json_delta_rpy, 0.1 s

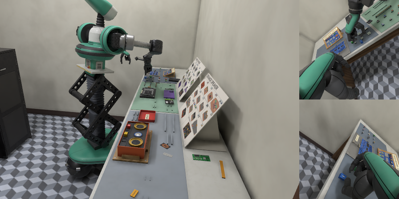R 508 12 839, 0 0 -100, 71 71 0, 10, tips 18 30 106, 18 65 108, 7 44 74, -10 40 66, -21 39 59. L 404 212 930, 0 0 -100, -77 64 0, 41, tips 15 -9 125, 15 -85 126, 6 -43 74, -10 -40 66, -21 -39 60. Base. Camera -709 -1466 1347, 61 70 -37, 77 -64 5

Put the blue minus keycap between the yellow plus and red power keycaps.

{"right": {"position": {"x": 0.5, "y": 0.2, "z": -8.2}, "grip": 0.11}}
